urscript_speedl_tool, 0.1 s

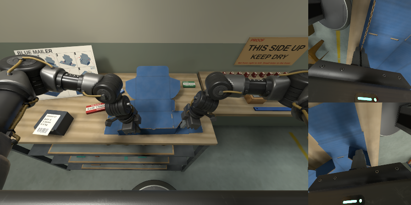R 148 594 312, -26 97 0, 0 0 -100, 0. L -81 582 285, 25 97 1, -1 -1 100, 2. Base. Head 0 52. Camera 646, 0 79 62, 100 0 0

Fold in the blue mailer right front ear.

speedl(in_tool([-0.141, -0.038, 0.036, 0.00, 0.00, 0.00]), a=5) # right
rq_move(255) # right
speedl(in_tool([0.000, 0.000, 0.000, 0.00, 0.00, 0.00]), a=5) # left
rq_move(255) # left
set_base([0.000, 0.000, 0.00])
set_head([0.00, 0.00])
